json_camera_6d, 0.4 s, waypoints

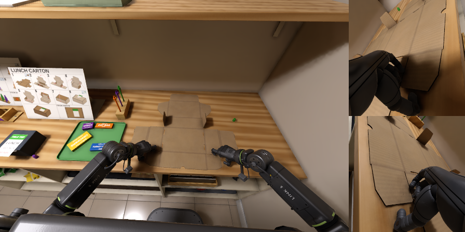R 223 215 642, -8 58 81, -72 -59 36, 30, tips 12 10 91, 13 69 91, 5 37 63, -8 34 55, -18 33 50. L -132 198 657, 8 59 80, -80 51 -30, 30, tips 13 -10 91, 13 -68 92, 5 -37 62, -8 -33 55, -18 -33 50. Base. Head 3 50. Camera 631, 0 -64 -77
{"right": {"position": [0.223, 0.215, 0.642], "rotation": [-0.687, 0.557, -0.466, -0.722, -0.592, 0.357], "gripper": 0.030, "thumb": [0.012, 0.010, 0.091], "index": [0.013, 0.069, 0.091], "middle": [0.005, 0.037, 0.063], "ring": [-0.008, 0.034, 0.055], "little": [-0.018, 0.033, 0.050]}, "left": {"position": [-0.132, 0.198, 0.657], "rotation": [0.590, 0.623, -0.514, -0.804, 0.514, -0.299], "gripper": 0.030, "thumb": [0.013, -0.010, 0.091], "index": [0.013, -0.068, 0.092], "middle": [0.005, -0.037, 0.062], "ring": [-0.008, -0.033, 0.055], "little": [-0.018, -0.033, 0.050]}, "base": [0.000, 0.000, 0.000], "head": [0.053, 0.872]}

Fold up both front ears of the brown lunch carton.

{"right": {"position": [0.209, 0.215, 0.642], "rotation": [-0.693, 0.552, -0.465, -0.717, -0.594, 0.364], "gripper": 0.030, "thumb": [0.012, 0.010, 0.090], "index": [0.013, 0.069, 0.091], "middle": [0.005, 0.037, 0.062], "ring": [-0.008, 0.033, 0.056], "little": [-0.018, 0.033, 0.049]}, "left": {"position": [-0.118, 0.200, 0.656], "rotation": [0.590, 0.620, -0.517, -0.803, 0.520, -0.292], "gripper": 0.030, "thumb": [0.012, -0.009, 0.090], "index": [0.013, -0.068, 0.091], "middle": [0.005, -0.036, 0.062], "ring": [-0.008, -0.033, 0.056], "little": [-0.018, -0.033, 0.050]}, "base": [0.000, 0.000, 0.000], "head": [0.050, 0.871]}
